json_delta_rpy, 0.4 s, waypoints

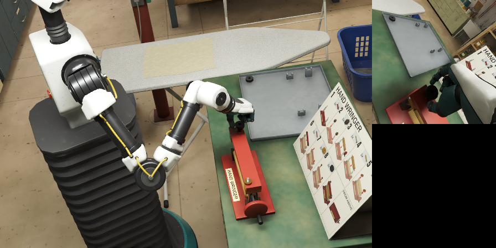R 443 -310 179, 0 0 -100, 98 21 0, 21, tips 8 23 124, 23 74 126, 6 45 74, -10 41 66, -21 40 60. Base. Camera -82 -1406 1291, 22 71 -66, 90 -40 -14

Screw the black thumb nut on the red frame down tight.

{"arm": {"position": {"x": 0.1, "y": -0.1, "z": 0.1}, "grip": 0.04, "thumb": {"thumb_x": -9.4, "thumb_y": 13.4, "thumb_z": -0.9}, "index": {"index_x": 8.8, "index_y": -13.1, "index_z": -1.5}, "middle": {"middle_x": 0.0, "middle_y": 0.0, "middle_z": 0.1}, "ring": {"ring_x": -0.1, "ring_y": 0.1, "ring_z": -0.7}, "little": {"little_x": -0.1, "little_y": 0.0, "little_z": -0.4}}, "base": {"forward": -0.1, "left": 0.0, "turn_left": 0.0}}
